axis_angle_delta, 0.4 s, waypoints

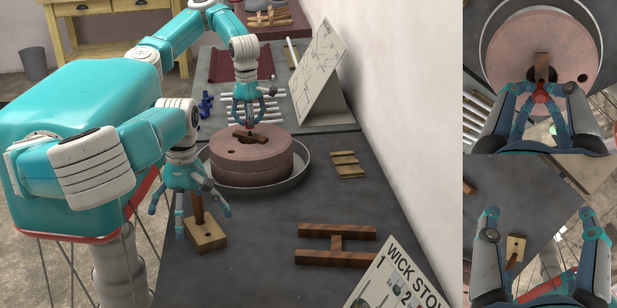R 293 -178 186, -1 0 -100, -100 -5 1, 126, tips 0 -79 120, 78 0 120, 0 79 120, -78 0 120. L 323 323 157, 0 0 -100, 32 -95 1, 19, tips 0 17 122, 16 0 122, 0 -16 122, -17 0 122. Base. Camera 607 -1012 785, -22 85 -47, 97 21 -8

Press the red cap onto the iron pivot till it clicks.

right position: 0.0 0.0 0.0; thumb: 0.0 0.0 0.0; index: 0.0 0.0 0.0; middle: 0.0 0.0 -0.1; ring: 0.0 0.0 0.0
left position: 0.0 -0.1 -0.3; rotation: 0.72 -0.10 0.69 0.1; gripper: 0.4; thumb: 0.0 -1.9 -1.2; index: -2.8 0.0 -1.9; middle: 0.0 2.8 -1.9; ring: 2.7 0.0 -1.8
base: 0.0 0.0 0.0
